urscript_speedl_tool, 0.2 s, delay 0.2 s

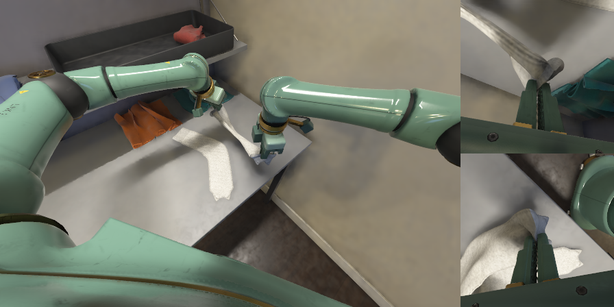R 105 424 301, 0 100 0, 10 0 -99, 4. L -51 421 524, 23 88 41, -88 0 48, 4. Base. Head 17 54. Camera 565, 0 81 58, 100 0 0

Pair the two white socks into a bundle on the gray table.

speedl(in_tool([-0.079, -0.004, 0.005, 0.00, 0.00, 0.00]), a=5) # right
rq_move(243) # right
speedl(in_tool([0.041, 0.064, -0.015, 0.00, 0.00, 0.00]), a=5) # left
rq_move(242) # left
set_base([0.000, 0.000, 0.00])
set_head([0.00, 0.00])
